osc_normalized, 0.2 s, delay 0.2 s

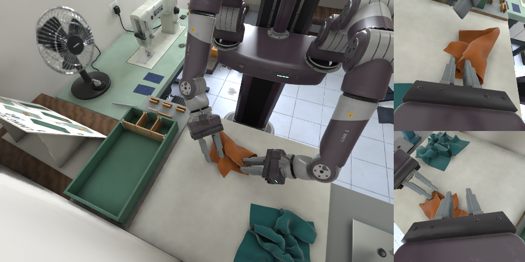R 558 -60 103, 52 52 -68, 70 -71 0, 32. L 525 46 45, 3 -78 -62, -100 -4 1, 22. Base. Camera 814 15 657, -49 -25 -84, -39 92 -4

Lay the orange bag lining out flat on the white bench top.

[0.002, 0.000, -0.001, 0.000, 0.000, 0.000, 0.31, -0.027, 0.060, 0.084, 0.016, -0.003, 0.141, 0.31, 0.000, 0.000, 0.000]
